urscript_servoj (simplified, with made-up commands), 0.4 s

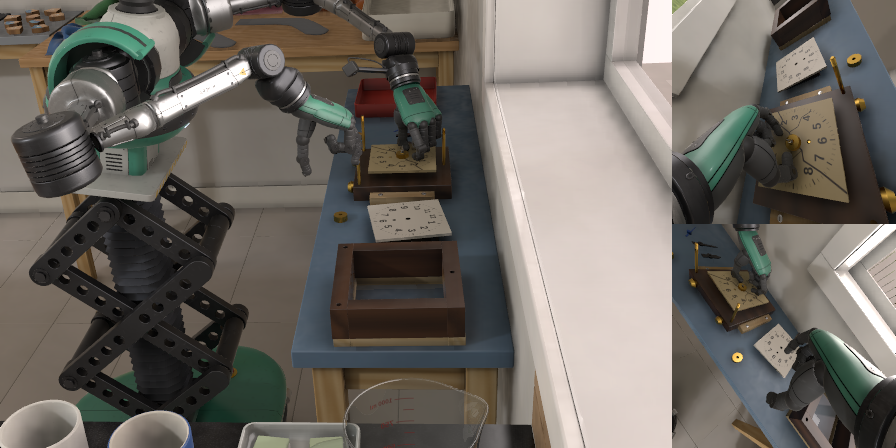R joints 102 90 -81 136 83 -63 25, 420 -242 993, 1 0 -100, 91 41 1, 47, tips 15 4 123, 15 89 124, 7 44 74, -10 40 66, -21 39 59. L joints 105 31 -105 88 105 -42 -15, 553 -7 896, 0 0 -100, -41 91 0, 16, tips 17 -25 107, 17 -69 107, 6 -44 74, -10 -40 66, -21 -39 60. Torso joints 217. Base. Camera 555 -1508 1552, -9 88 -47, 100 7 -7
right: servoj([1.7736, 1.5691, -1.4193, 2.3676, 1.4502, -1.1082, 0.4311])
right: rq_move(129)
right: set_thumb([0.015, 0.004, 0.123])
right: set_index([0.015, 0.089, 0.124])
right: set_middle([0.007, 0.044, 0.074])
right: set_ring([-0.010, 0.040, 0.066])
right: set_little([-0.021, 0.039, 0.059])
left: servoj([1.8348, 0.5341, -1.8300, 1.5326, 1.8325, -0.7388, -0.2571])
left: rq_move(211)
left: set_thumb([0.017, -0.025, 0.107])
left: set_index([0.017, -0.069, 0.107])
left: set_middle([0.006, -0.044, 0.074])
left: set_ring([-0.010, -0.040, 0.066])
left: set_little([-0.021, -0.039, 0.060])
set_torso([0.217])
set_base([0.000, 0.000, 0.0000])

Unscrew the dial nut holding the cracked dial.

right: servoj([1.7744, 1.5765, -1.4186, 2.3718, 1.4533, -1.1063, 0.4279])
right: set_middle([0.007, 0.044, 0.073])
right: set_ring([-0.010, 0.041, 0.065])
left: servoj([1.8540, 0.5247, -1.8451, 1.6000, 1.7705, -0.7170, -0.1529])
left: rq_move(210)
left: set_little([-0.021, -0.039, 0.059])
set_base([0.000, 0.000, 0.0001])
